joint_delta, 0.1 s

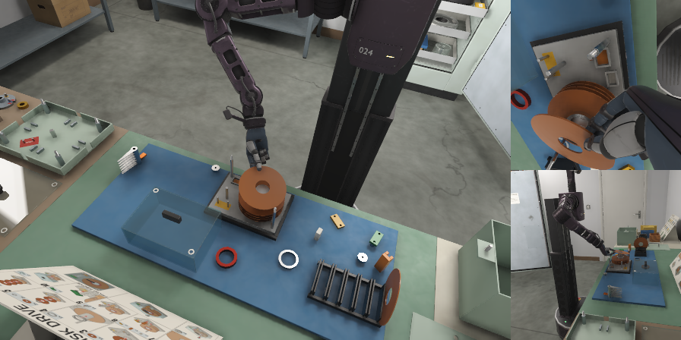R joints 64 74 -117 121 -12 -21 -100, 410 -208 132, 81 58 -13, -11 -8 -99, 0, tips 11 36 104, 18 45 105, 6 45 105, -9 36 47, -18 35 43. Torso joints 827. Base. Camera 987 -20 799, -63 -22 -74, -37 93 5

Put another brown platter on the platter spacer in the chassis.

R430492551477413506564501t499524488i499489495m498489494r500499500l500500500 B500500500
